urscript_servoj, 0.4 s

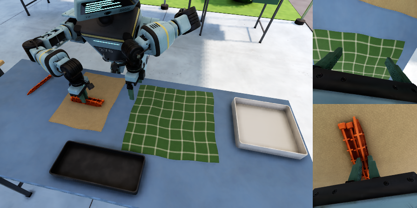R joints 126 10 -85 84 93 -95 -17, 524 4 33, 0 0 -100, 100 1 0, 16. L joints 0 136 42 105 126 -80 -49, 482 287 149, 0 0 -100, -100 0 0, 110. Torso joints 316. Base. Camera 1051 514 750, -63 -14 -76, -24 97 3
servoj([2.2020, 0.1808, -1.4893, 1.4685, 1.6180, -1.6660, -0.2882]) # right
rq_move(217) # right
servoj([0.0073, 2.3801, 0.7276, 1.8316, 2.2038, -1.4010, -0.8594]) # left
rq_move(0) # left
set_torso([0.316])
set_base([0.000, 0.000, 0.0000])

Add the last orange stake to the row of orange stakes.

servoj([2.2113, 0.1839, -1.4806, 1.4716, 1.6261, -1.6773, -0.2869]) # right
rq_move(184) # right
set_base([0.000, 0.000, -0.0001])
